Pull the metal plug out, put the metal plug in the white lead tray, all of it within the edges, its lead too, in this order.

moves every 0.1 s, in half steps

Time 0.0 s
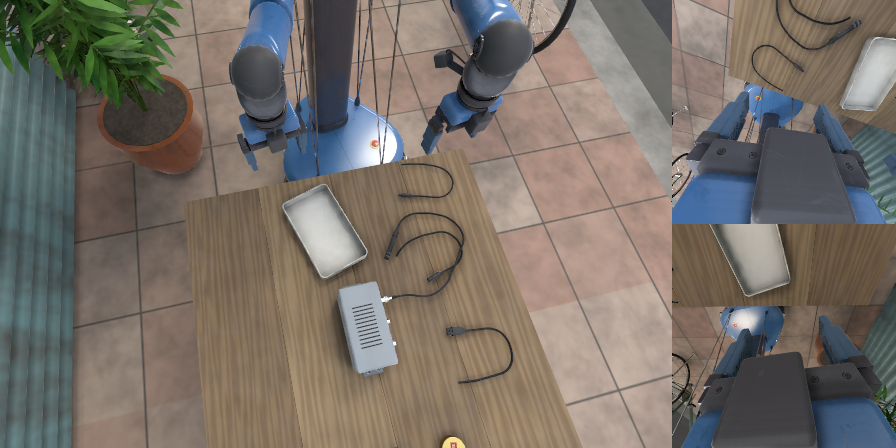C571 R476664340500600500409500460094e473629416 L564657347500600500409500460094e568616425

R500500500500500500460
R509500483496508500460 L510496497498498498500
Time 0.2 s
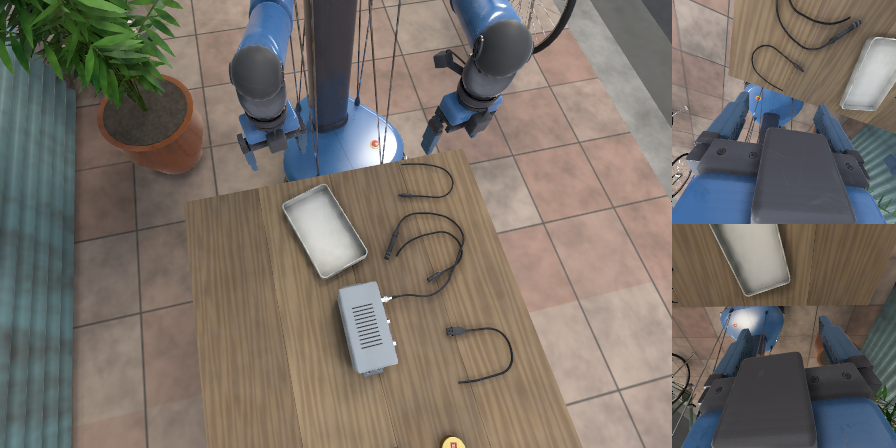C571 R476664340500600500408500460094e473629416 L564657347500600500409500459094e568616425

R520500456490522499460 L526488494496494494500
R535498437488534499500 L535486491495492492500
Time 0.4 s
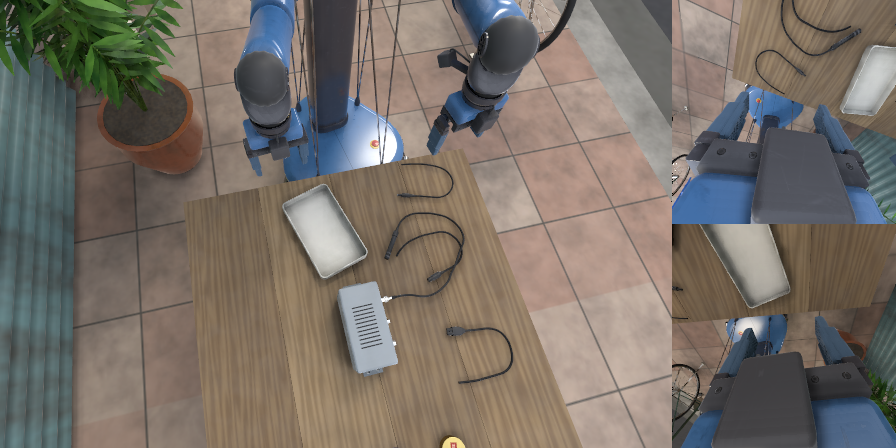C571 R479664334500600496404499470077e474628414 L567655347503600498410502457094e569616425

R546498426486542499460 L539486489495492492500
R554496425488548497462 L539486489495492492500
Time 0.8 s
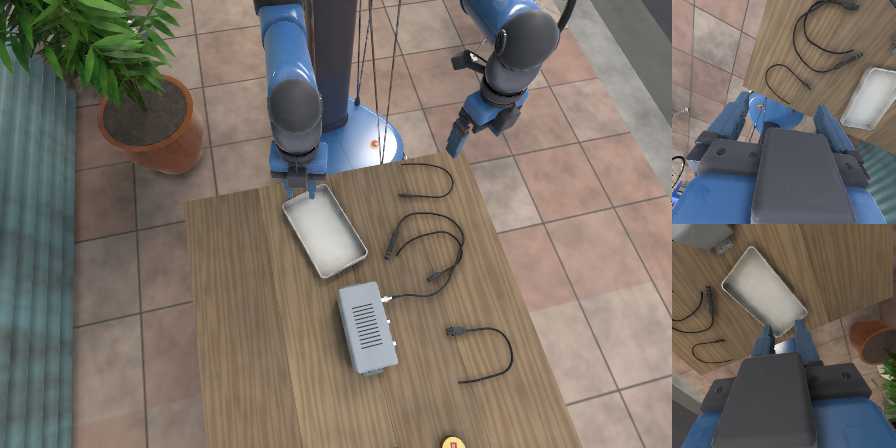C571 R491663318498599489400499508032e477625402 L576652344509599495413505451094e571615424

R558490445496550496500 L538484495495490490500
R558486445494552497500 L538484495495490490500
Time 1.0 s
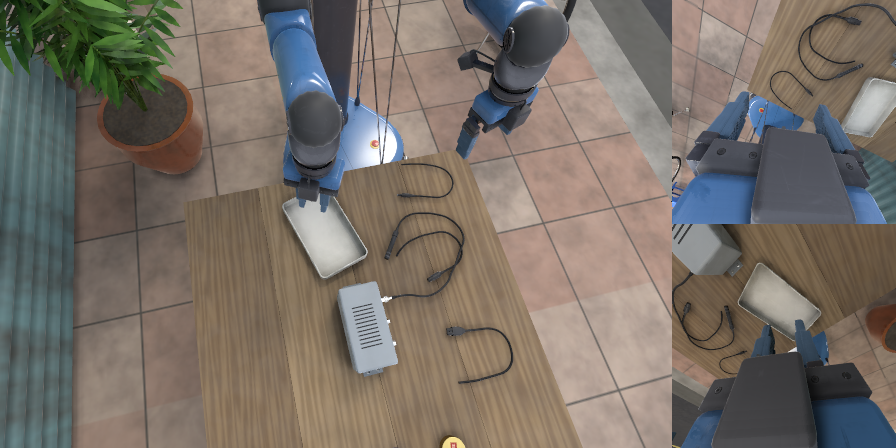C571 R497662312497599488404500527032e480623396 L580650343512599493415507448094e572615424

R558484447494552497500 L538484495495492492500
R560484447494550497500 L538484495495492492500
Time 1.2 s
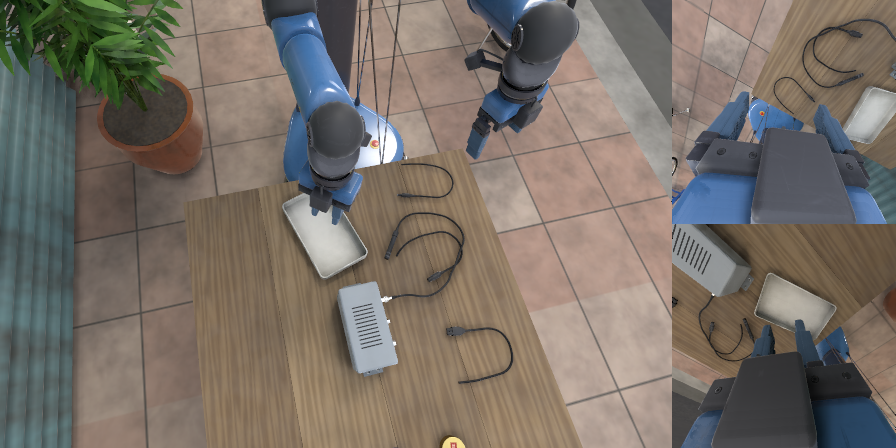C571 R504660306495599487411502546032e484620390 L584648343515598492417508445094e573615424

R560482447492550495500 L538484495495492492500
R562478447488552495500 L538482497495490490500
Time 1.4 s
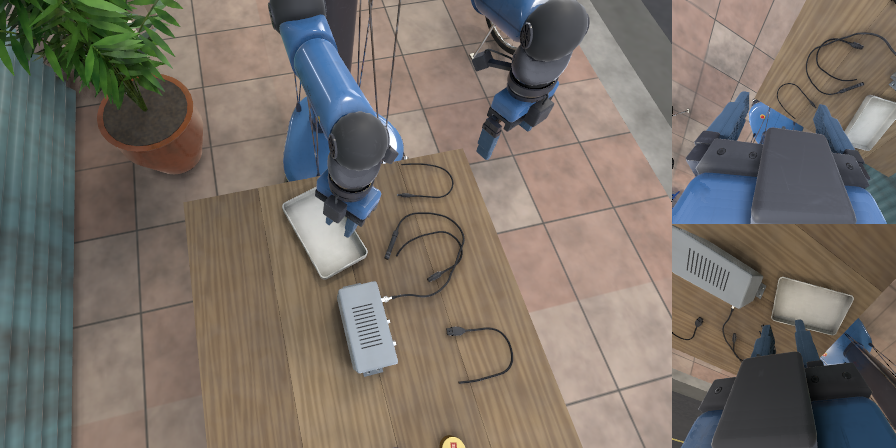C571 R510658300494599484422505562032e488616385 L589647342519598491419510442094e574614424

R562476445488550495500 L536482499495490490500
R562474445485548491500 L536482499495492492500
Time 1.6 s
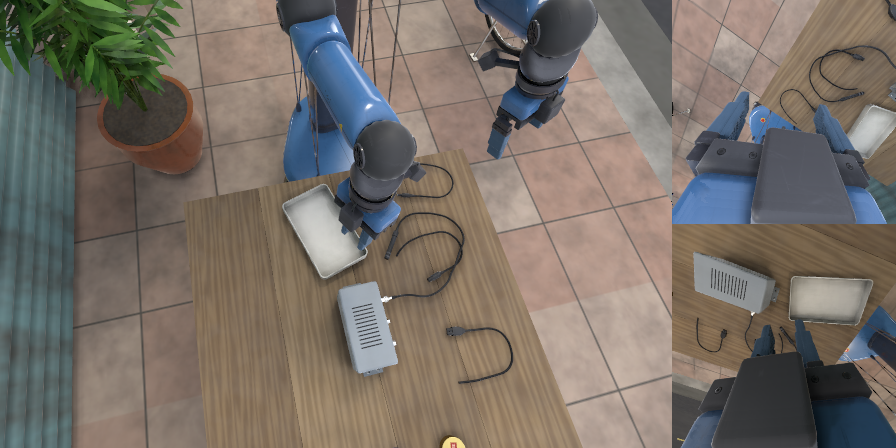C571 R517656293492598481435510576032e492611379 L593645342522597490422511439094e574614424

R565472442481548490500 L538482499495492492500
R567470444481546488500 L538482499495490492500
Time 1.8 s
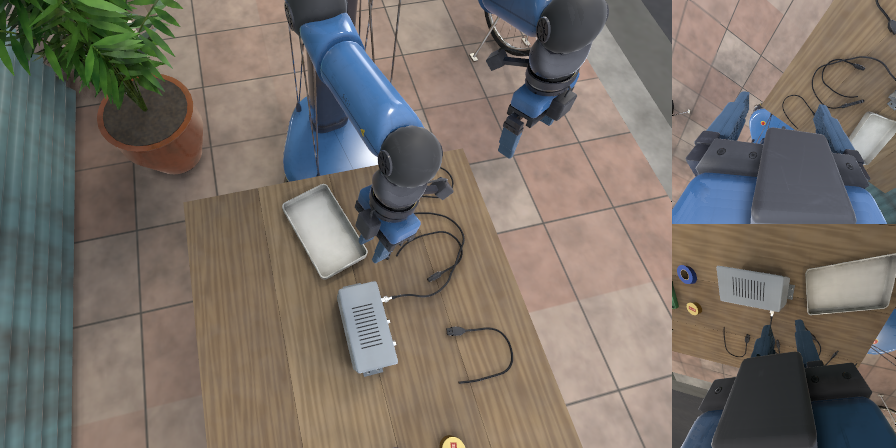C571 R525653287492597475451518585032e496607375 L597643342525596489424513436094e575614423

R567466444481544486500 L536482501495490492500
R560466451481538486500 L528486502497494494500
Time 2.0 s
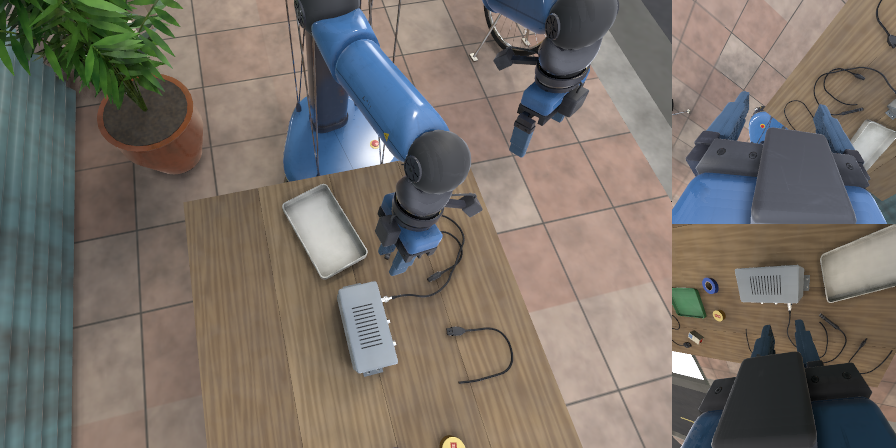C571 R532649281493595470466526590032e501601371 L601641342528595488427513433094e576614423

R551468462483528485500 L512494501498498496500
R534478477489518491500
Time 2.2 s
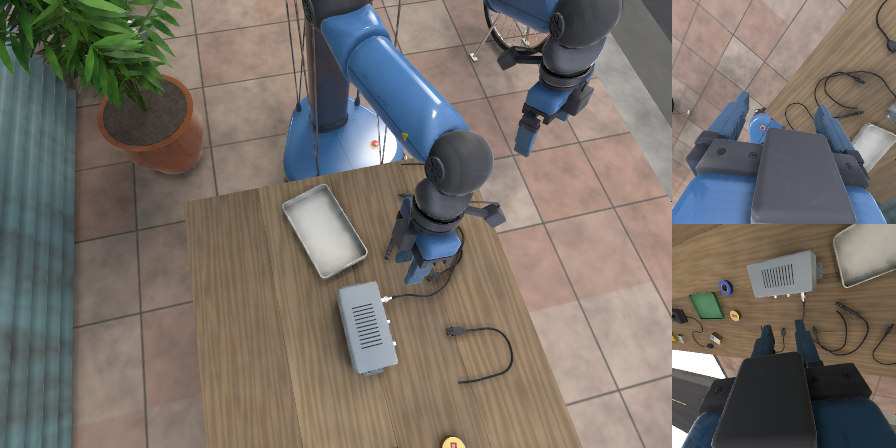C571 R537646277494594465477533592032e504598369 L602641342529595488427514433094e577614423

R513490491
R500498498498500498500
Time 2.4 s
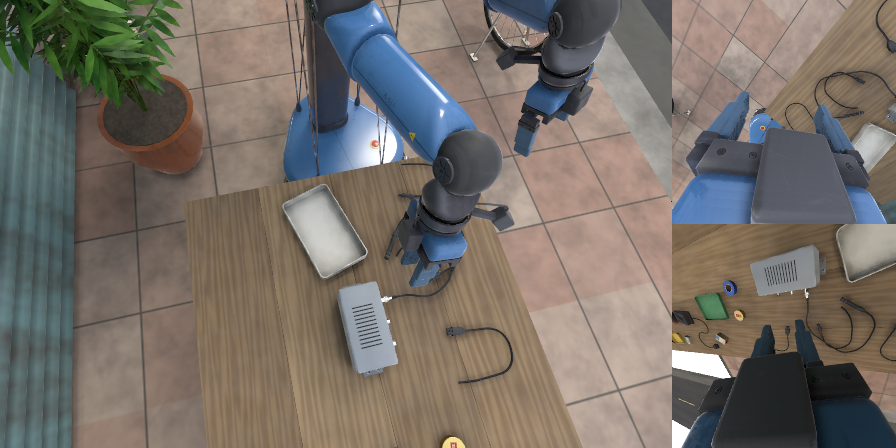C571 R538645276494593464478534592032e505596368 L602641342529595487427514433094e576614423

hold
hold
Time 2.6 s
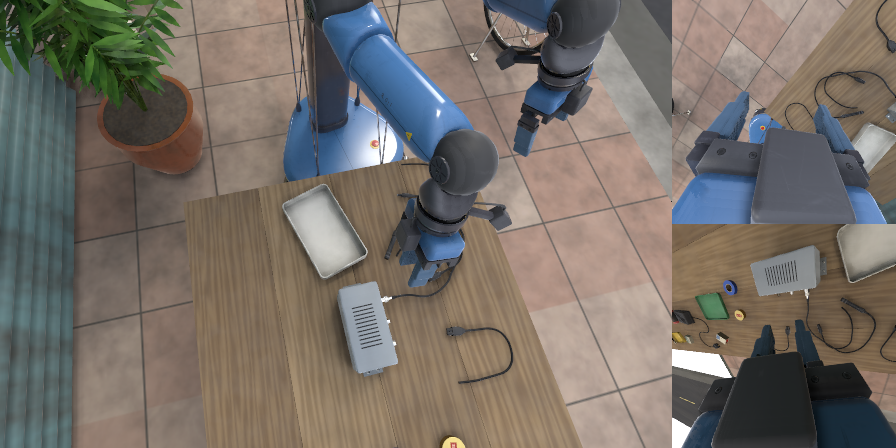C571 R538646276494593464478534591032e505597368 L601641342529595487427514433094e576614423

R502502502 L500502500
R502510502e500512500 L500510500e500510498
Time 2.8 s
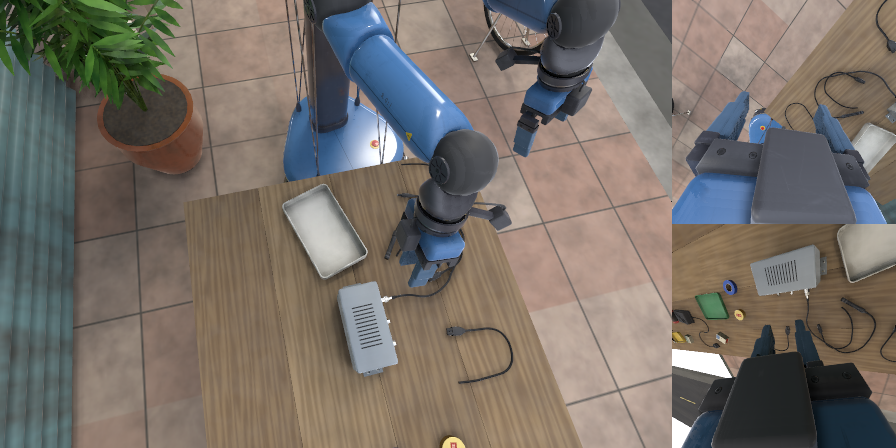C571 R538646276494593464478534591032e505597368 L601641342529595487427514433094e576614423

R500520500e500524500 L500522502e500522498
R500532500e500534500 L500532500e500534498
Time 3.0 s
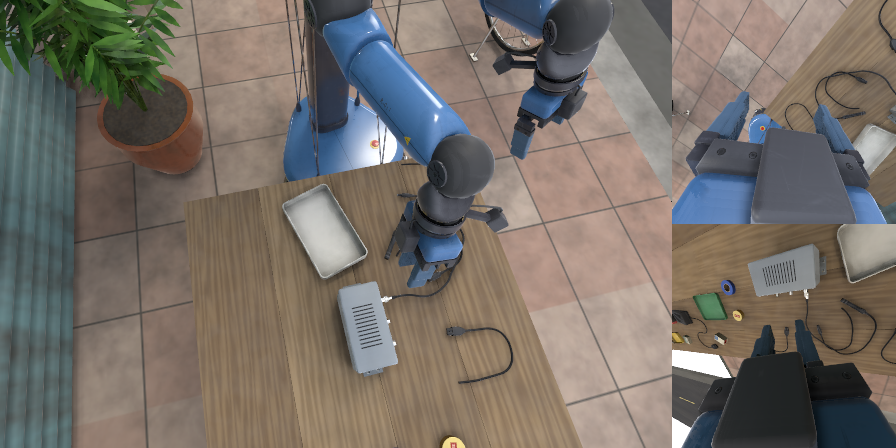C571 R538649276494593464478534591032e505599368 L601644342529595488427514433094e576617423

R500540500e500540500 L500540500e500538500
R500548500e500542500 L500548500e500542502
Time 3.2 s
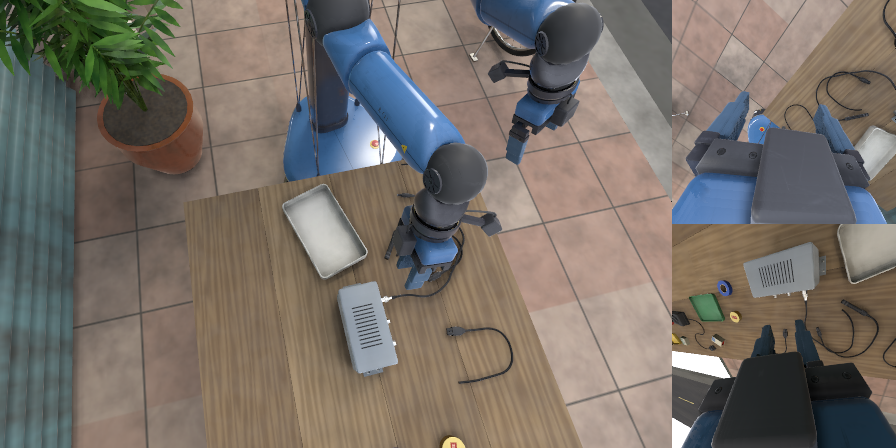C571 R538654276494593464478534591032e505604368 L601649342529595488427514433094e576621423

R500550500e500542500 L500550500e500542502
R500544500e500540500 L500544500e500540500
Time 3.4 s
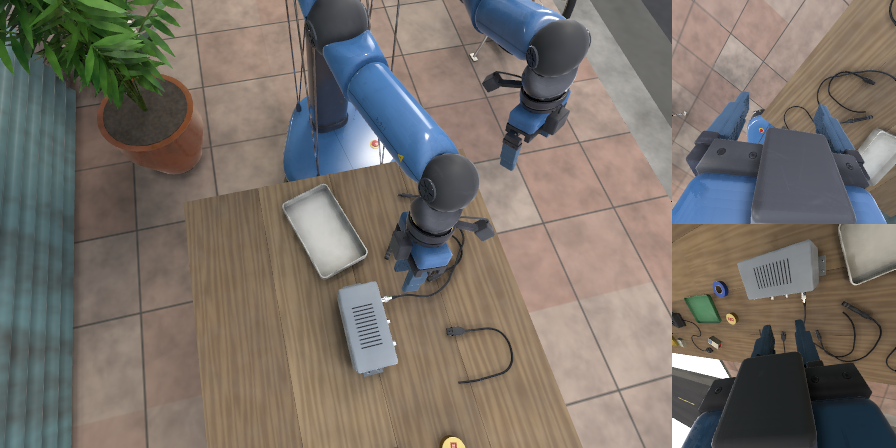C571 R538660276494593464478534591032e505608368 L601655342529595488427514433094e576626424

R500538502e500540500 L500538502e500540500
R500538502e500540500 L500538502e500540500
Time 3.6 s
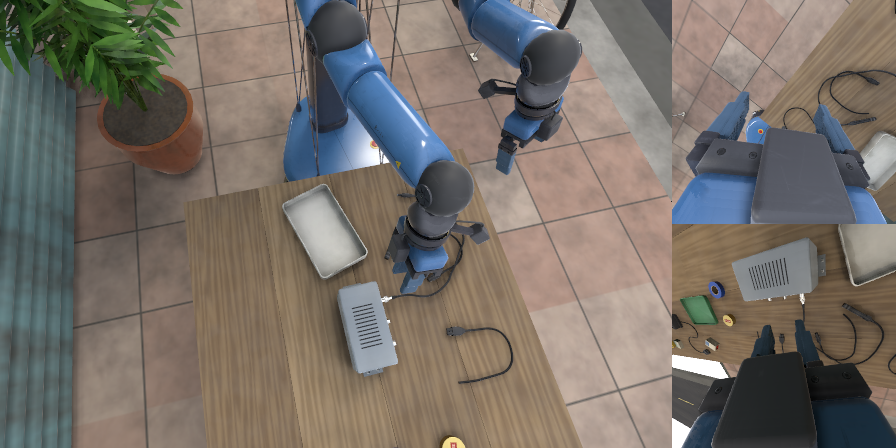C571 R538664276494593464478534591032e505613368 L602660342529595488427514433094e576630424

R498538502e500540500 L500536500e500538498
R498538500e500540500 L500538500e500538498
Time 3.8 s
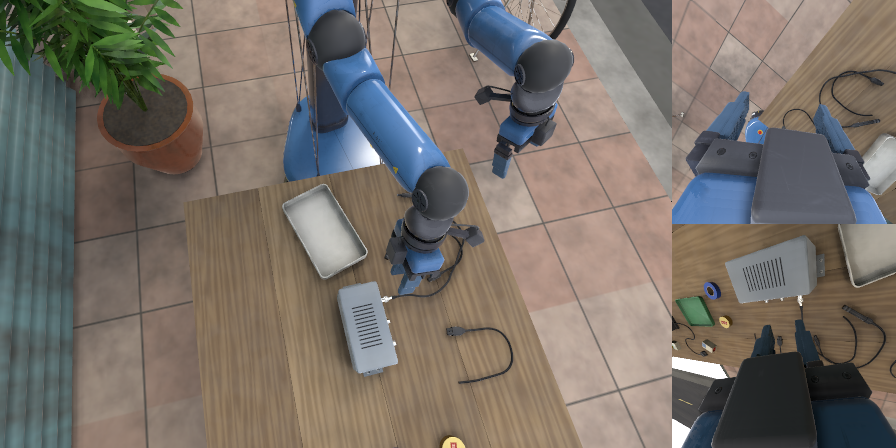C571 R538669276494593464478534591032e505617368 L602664342529595487427514433094e576635424

R500536500e500540500 L498536500e500540498
R500538500e500540500 L498538500e500540498
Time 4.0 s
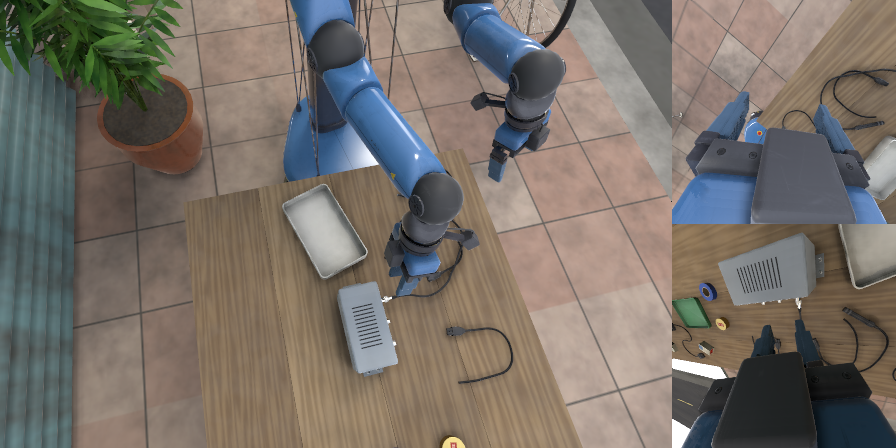C571 R538673276494593464478534591032e505622368 L601668342529595487427514433094e576639424

R500540500e500540500 L500540500e500540500
R500540500e500540500 L500540502e500540500
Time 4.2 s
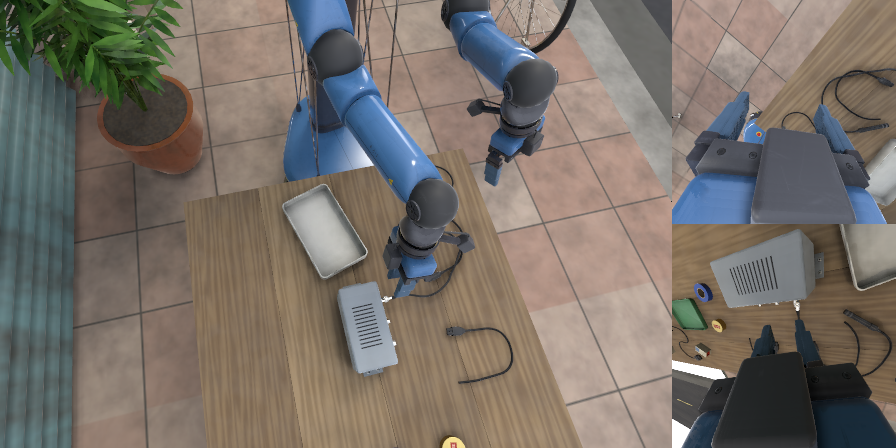C571 R538678276494593464478534591032e505626368 L601673342529595488427514433094e576644424

R500538500e500540500 L500538502e500540500
R500536500e500540500 L500538500e500540498
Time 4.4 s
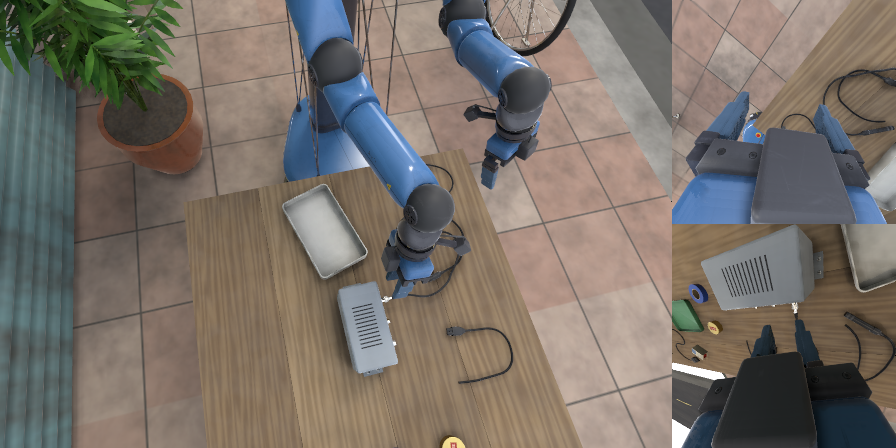C571 R538682276494593464478534591032e505631368 L601677342529595487427514433094e576648424

R500540500e500542500 L500542500e500540498
R500542500e500542500 L500542500e500540500
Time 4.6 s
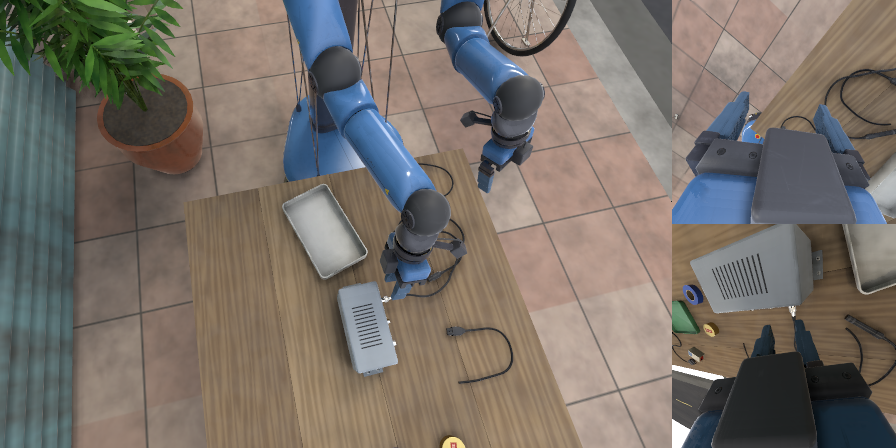C571 R538687276494593464478534591032e505635368 L601682342529595488427514433094e576653424

R500540502e500542500 L500538502e500540500
R500538502e500540500 L500536502e500538498
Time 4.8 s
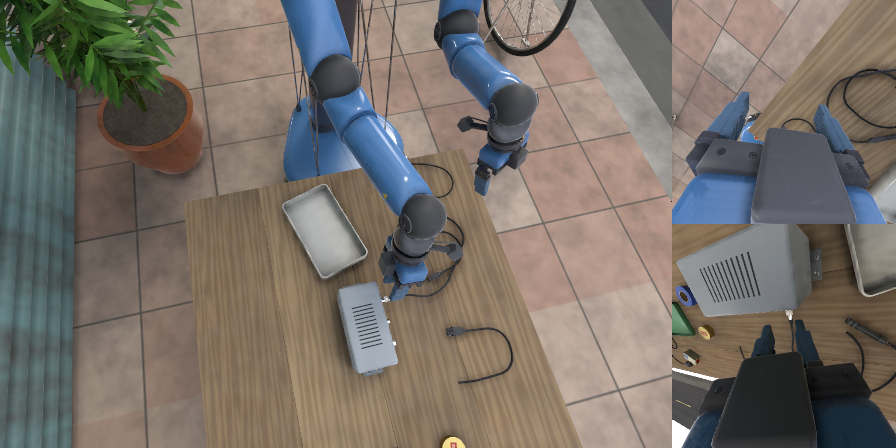C571 R538691276494593464478534591032e505640368 L601686342529595487427514433094e576657424

R500532502e500540500 L500532500e500538498
R500522500e500536500 L500522500e501532494
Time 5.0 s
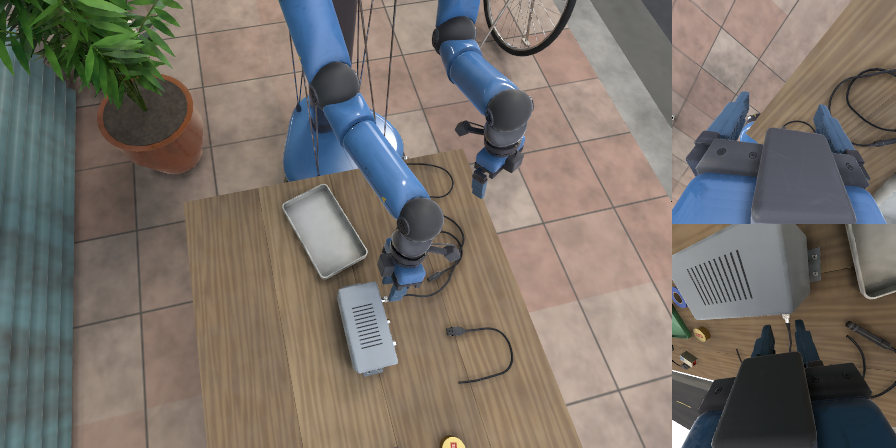C571 R538695276494593464478534591032e505644368 L601690342529595488427514433094e576662424

R500512500e500520500 L500512500e500518496
hold
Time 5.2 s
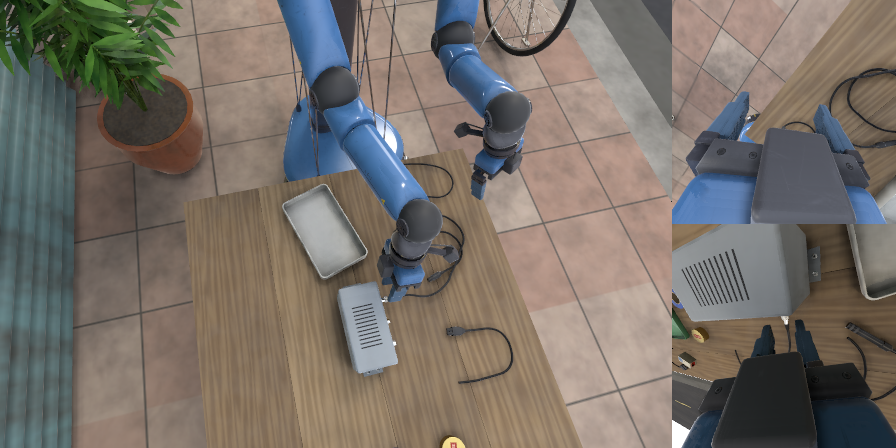C571 R538696276494593464478534591032e505647368 L602691342529595488427514433094e576664423

hold
L498500502
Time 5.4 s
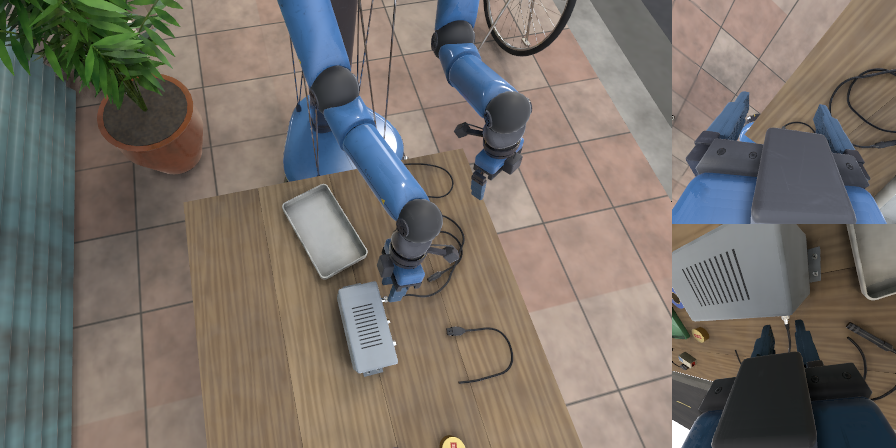C571 R538696276494593464478534591032e505647368 L602691342529595487427514433094e576664423

hold
hold
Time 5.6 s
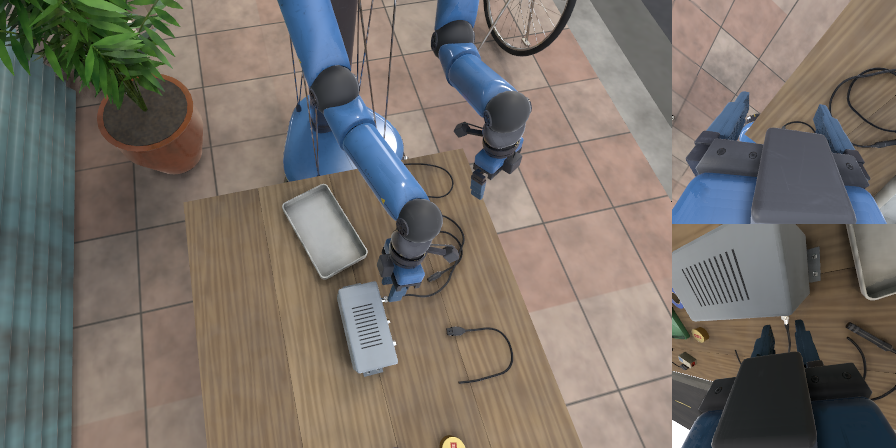C571 R538696276494593464478534591032e505647368 L601690342529595487427514433094e576664423

R498516496
R495534492
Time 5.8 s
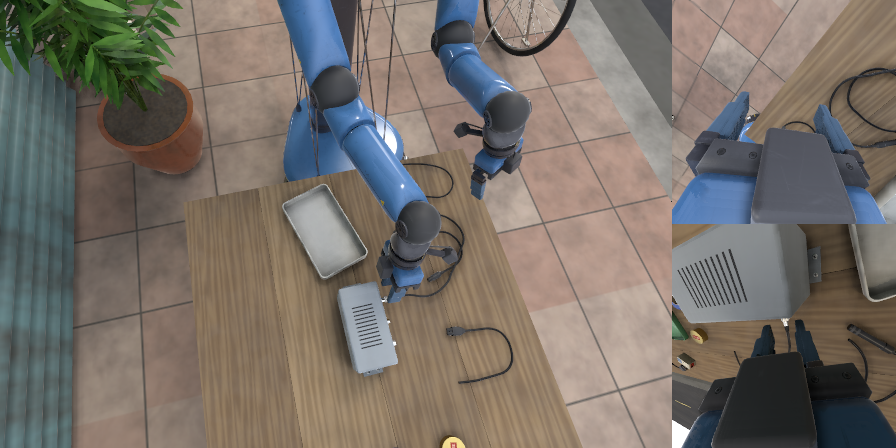C571 R538698276494593464478534591032e505646368 L601691342529595487427514433094e576664423

R495540490
R495538488
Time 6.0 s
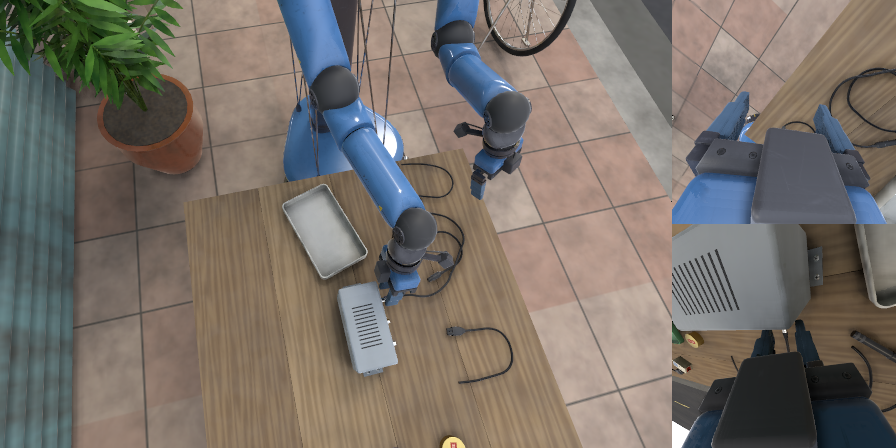C571 R537703274494593464478534591032e505646367 L601691342529595487427514433094e576664423

R497534488
R499528490
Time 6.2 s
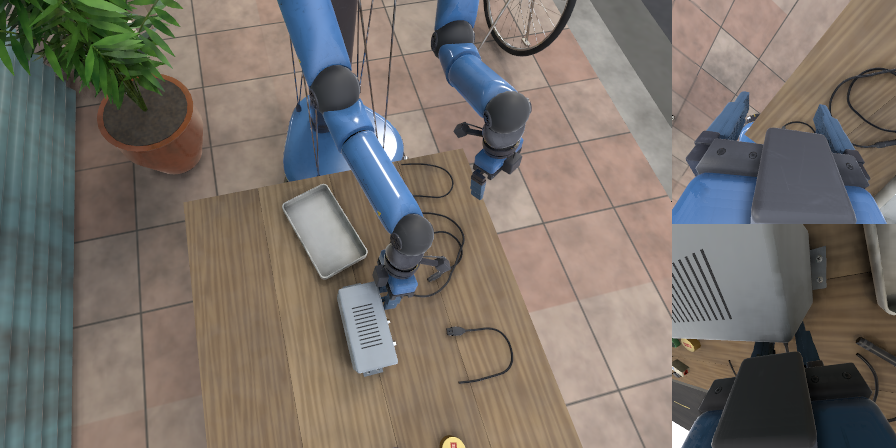C571 R537706273494593464478534591032e505644366 L601691342529595487427514433094e576664423

R497516494
hold
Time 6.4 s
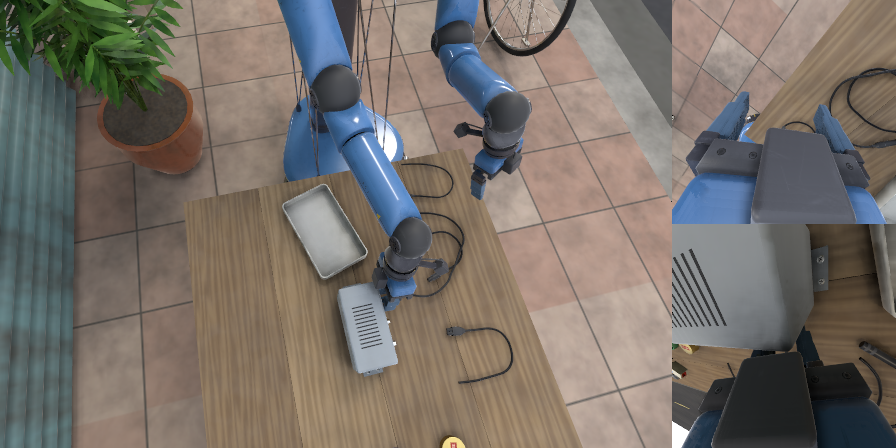C571 R537708272494593464478534591032e505642365 L601691342529595487427514433094e576664423

R500498500
hold
R500500502500502500468
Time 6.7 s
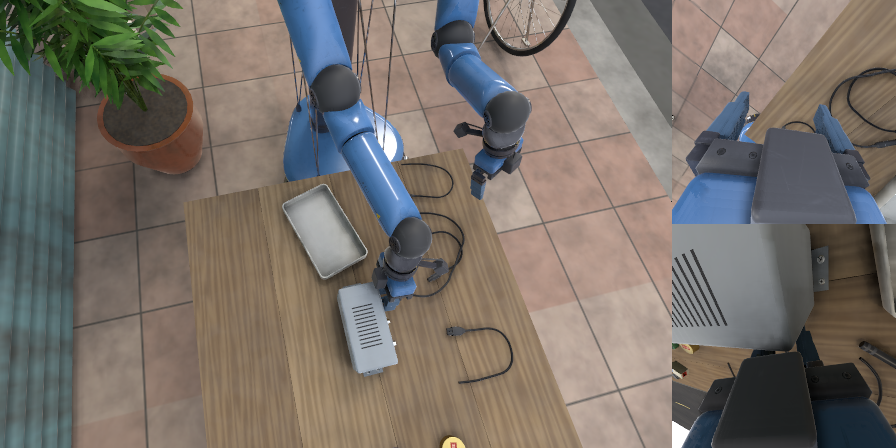C571 R537708273494593464478534591032e505642365 L601691342529595487427514433094e576664423

hold
R500500500
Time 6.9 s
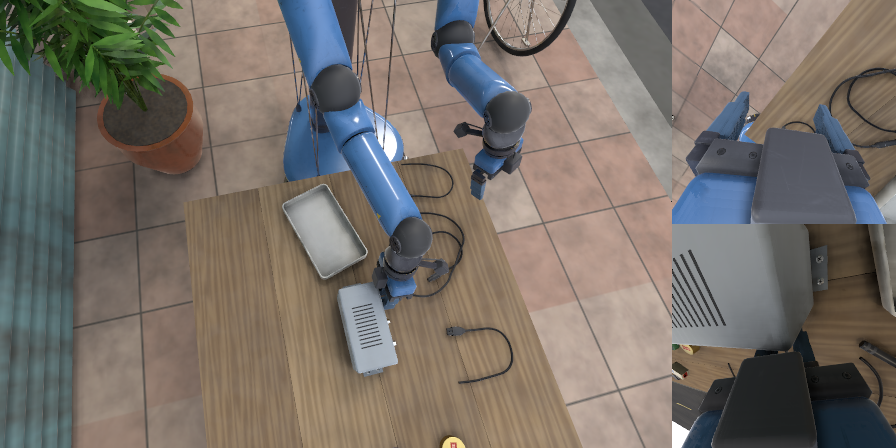C571 R537708273494593464479534592018e505642365 L601691342529595487427514433094e576664423

hold
hold
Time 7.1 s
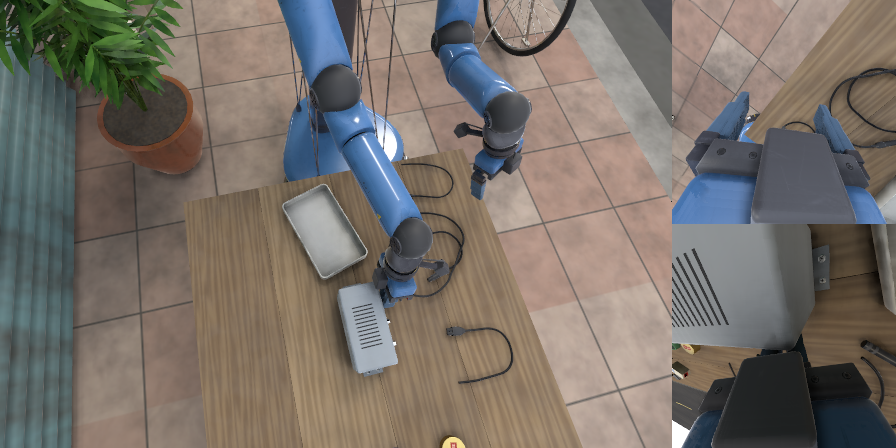C571 R537708272494593464479534591013e505642365 L601691342529595487427514433094e576664423

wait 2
R498500504500500500500
hold
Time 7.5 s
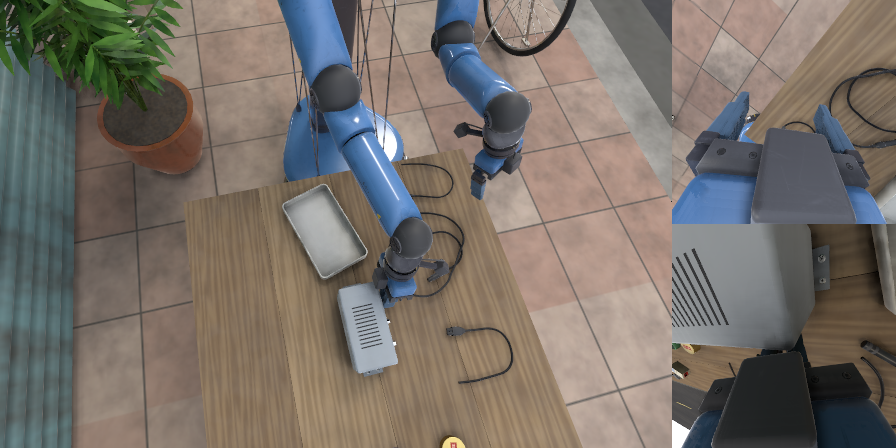C571 R537708272494593464479535591013e505643365 L601691342529595488427514433094e576664423

hold
R503500506
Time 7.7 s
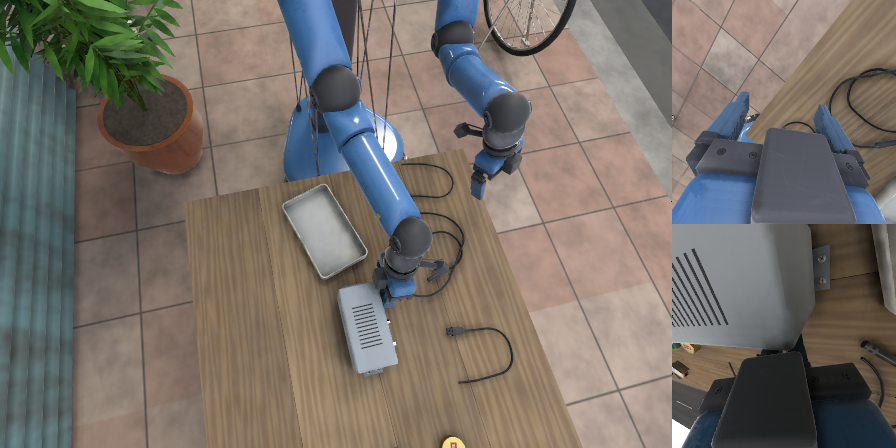C571 R537708272494593463479535591013e505643365 L601691342529595488427514433094e576664423

R509502507502500502500
R517502511
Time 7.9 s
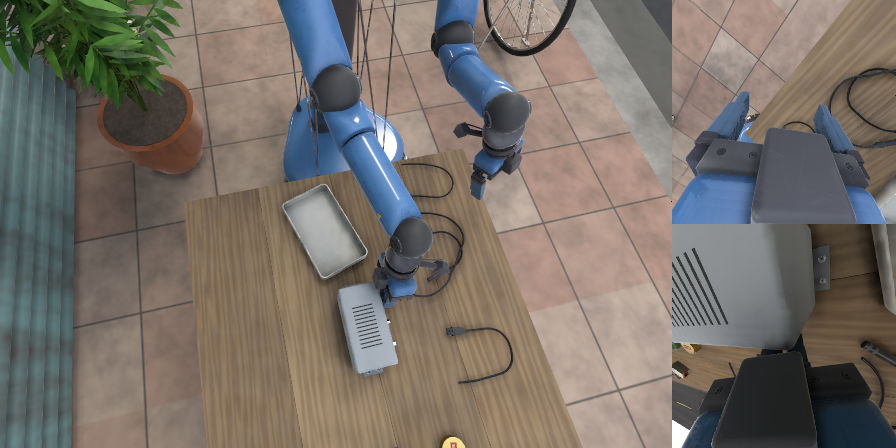C571 R537708272493593463478534591013e505642365 L601691342529595487427514433094e576664423

R523502512
R533500515
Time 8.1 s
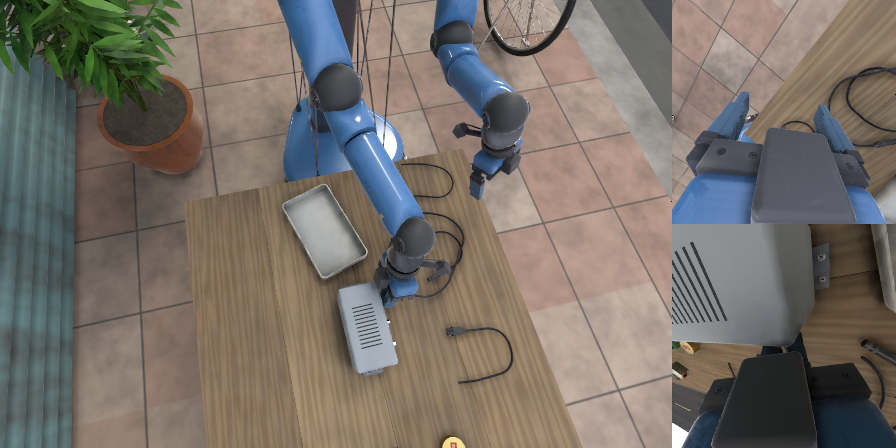C571 R538708272493593464478534591013e506641364 L601691341530595488427514433094e576664423

R542500517502494498500
R543490512506472496500 L500500502
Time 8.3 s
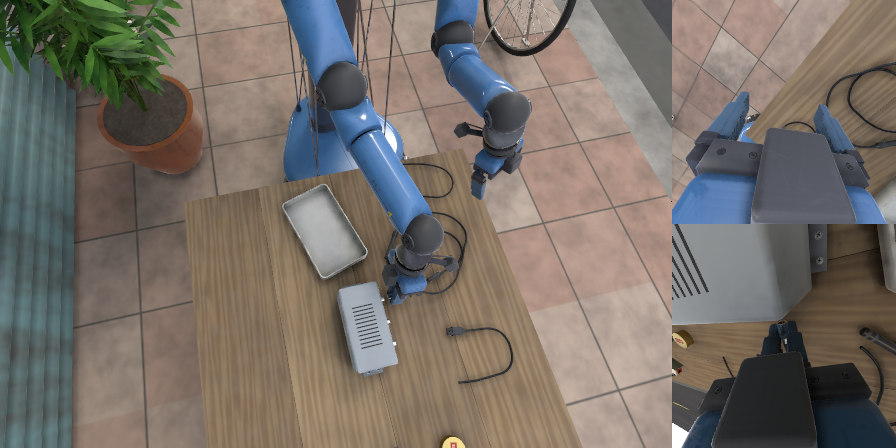C571 R543708275494593464477534591013e509640365 L602691342529595488427514433094e577664423

R545476508508448495500
R542462502507436493500 L496498498
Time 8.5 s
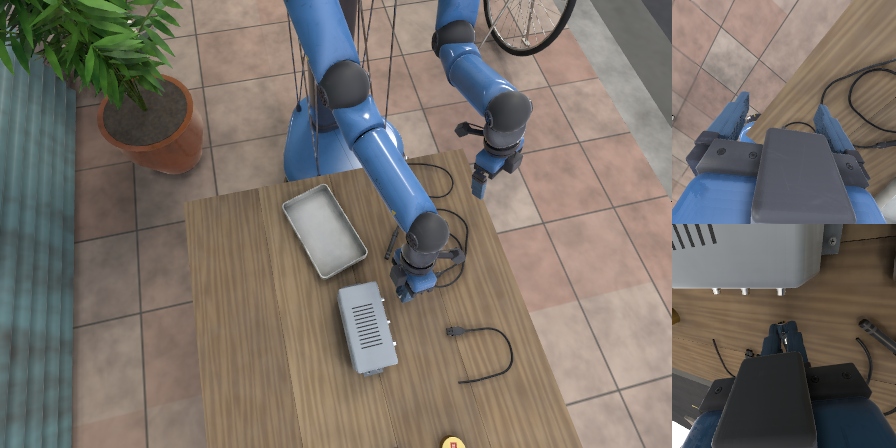C571 R549706276503594466460532586013e509640365 L602691342529595487427514433094e576664424

R542448498503434492500
R544432494499436488500
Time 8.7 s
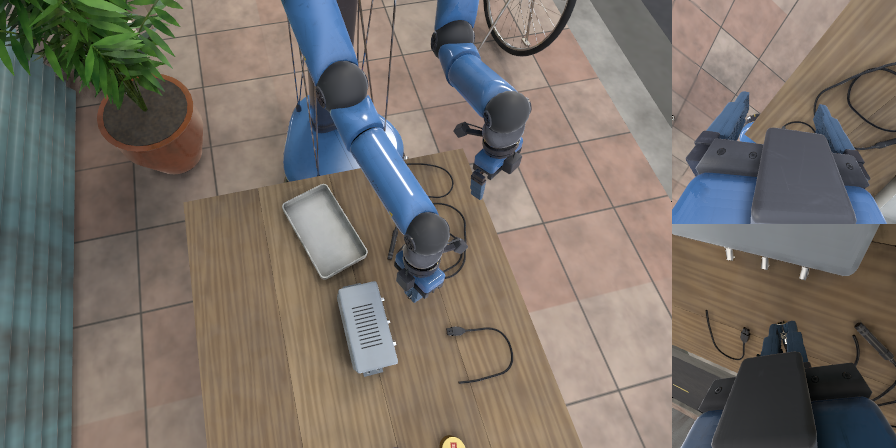C571 R553700275514594470440532574013e508639364 L601691342529595487427514433094e576664423

R543420492495438486500
R542410492490442483500 L502500502
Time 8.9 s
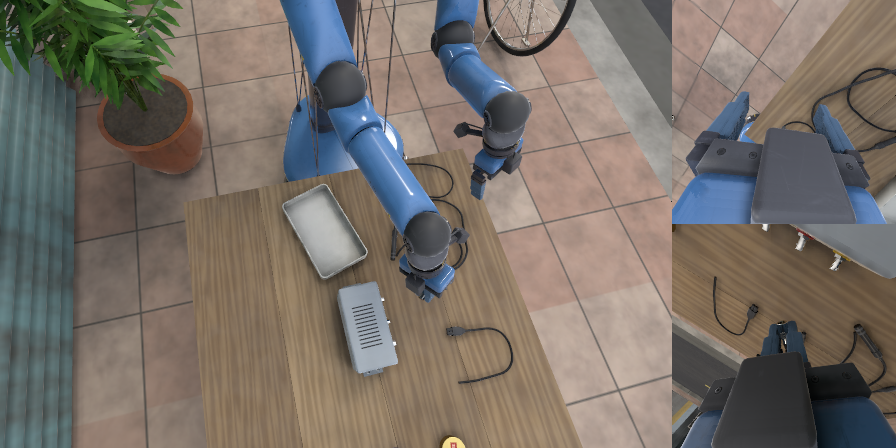C571 R558691274525593473426537557013e507637362 L601691342529595487427514433094e576664423

R536410495488446481500
R530410495488450479500
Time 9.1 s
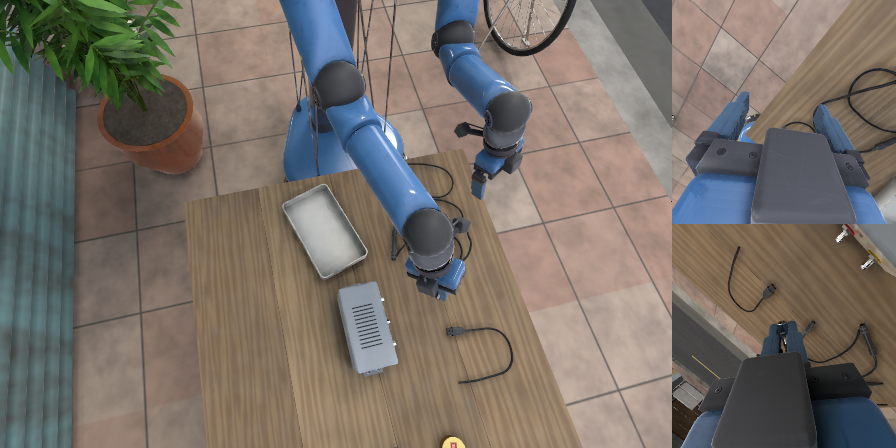C571 R562681274537589475419545539013e506636360 L602691342529595487427514433094e576664423

R528408498488452477500
R524406502488458473500
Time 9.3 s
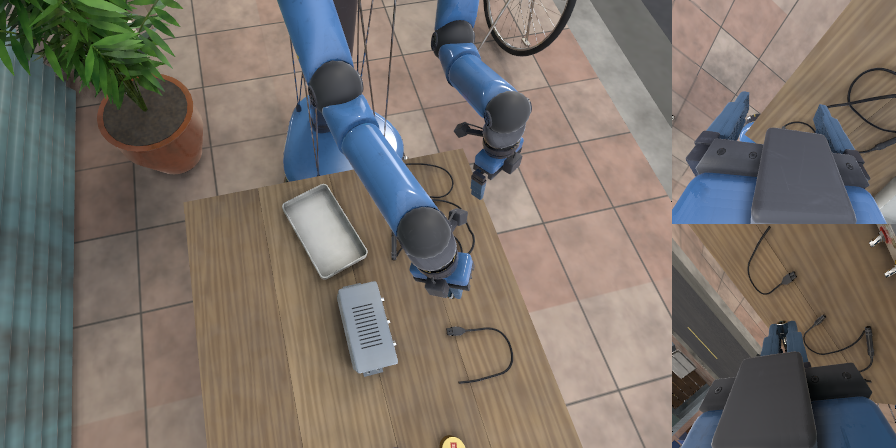C571 R565671273549584479418553521013e505633358 L601691342529595487427514433094e576664423

R520404504487462469500
R515402507487464469500
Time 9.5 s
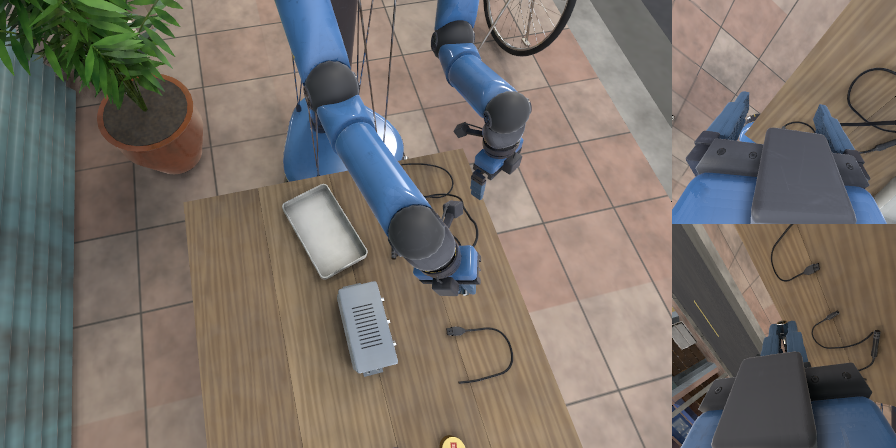C571 R568660274561577483423563507013e502632356 L601691342529595487427514433094e576664423

R511400511489466467500
R508398519491468465500
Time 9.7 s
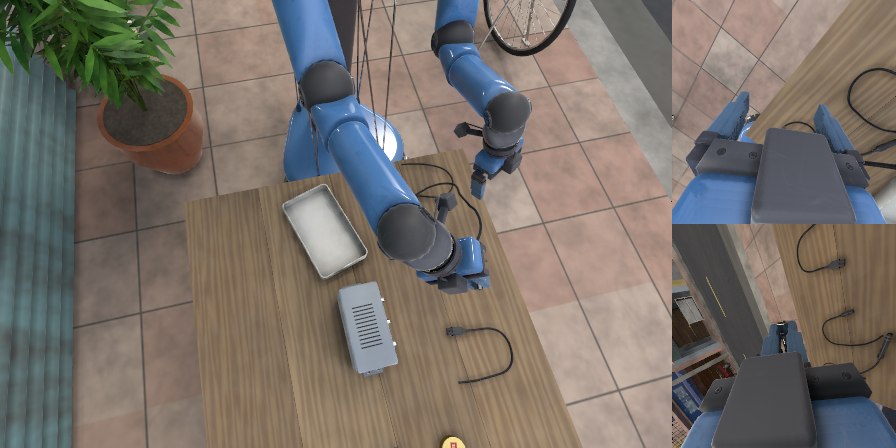C571 R569649275572568488431572494013e500630354 L602691342529595487427514433094e576664423

R504396524491468465500
R499396530491468463500
